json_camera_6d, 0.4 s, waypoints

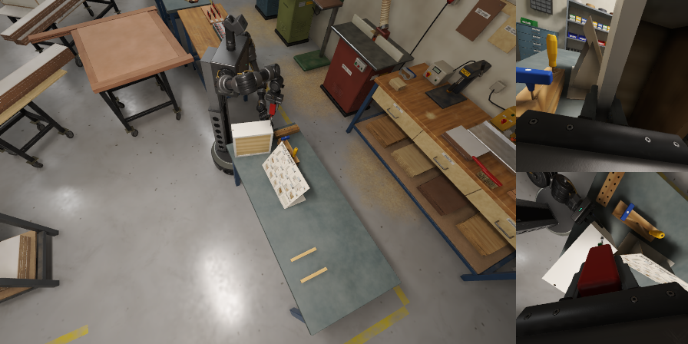R 106 -449 1505, -4 47 88, 93 35 -14, 42. L 89 -311 1806, 17 87 -46, -98 13 -11, 16. Base. Camera 1575, 4 -48 -88
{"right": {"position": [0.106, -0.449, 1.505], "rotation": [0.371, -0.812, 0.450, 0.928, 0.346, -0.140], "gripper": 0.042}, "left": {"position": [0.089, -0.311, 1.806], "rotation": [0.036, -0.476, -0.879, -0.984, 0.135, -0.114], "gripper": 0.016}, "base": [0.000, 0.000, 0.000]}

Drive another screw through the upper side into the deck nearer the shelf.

{"right": {"position": [0.105, -0.449, 1.504], "rotation": [0.371, -0.812, 0.451, 0.928, 0.347, -0.140], "gripper": 0.032}, "left": {"position": [0.089, -0.311, 1.806], "rotation": [0.036, -0.476, -0.879, -0.984, 0.135, -0.114], "gripper": 0.000}, "base": [0.000, 0.000, 0.000]}
